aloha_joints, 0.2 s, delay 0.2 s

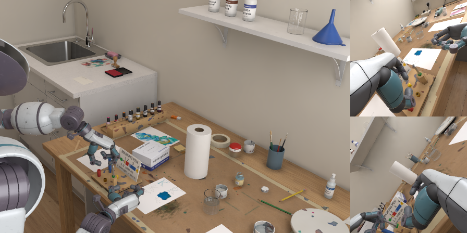R joints 14 5 -18 123 8 -22 84, 615 18 858, 53 85 -4, 85 -53 -6, 21, tips 24 29 133, 25 87 135, 8 55 93. L joints 63 61 -45 122 59 -57 16, 637 198 858, 2 -9 -100, -81 59 -7, 13, tips 24 -34 133, 26 -82 135, 8 -54 93. Torso joints 421. Base. Camera -171 -1099 1854, 61 66 -44, 75 -66 5
[1.104, 1.059, -0.778, 2.132, 1.038, -0.997, 0.282, 0.11, 0.024, -0.034, 0.133, 0.026, -0.082, 0.135, 0.008, -0.054, 0.093, 0.246, 0.095, -0.306, 2.151, 0.141, -0.378, 1.469, 0.18, 0.024, 0.029, 0.133, 0.025, 0.087, 0.135, 0.008, 0.055, 0.093, 0.421, 0.000, 0.000, 0.000]

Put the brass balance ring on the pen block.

[1.037, 1.036, -0.821, 2.077, 0.962, -0.905, 0.263, 0.11, 0.024, -0.034, 0.133, 0.026, -0.082, 0.135, 0.008, -0.054, 0.093, 0.245, 0.095, -0.306, 2.149, 0.142, -0.375, 1.469, 0.18, 0.024, 0.029, 0.133, 0.025, 0.087, 0.135, 0.008, 0.055, 0.093, 0.422, 0.000, 0.000, 0.000]
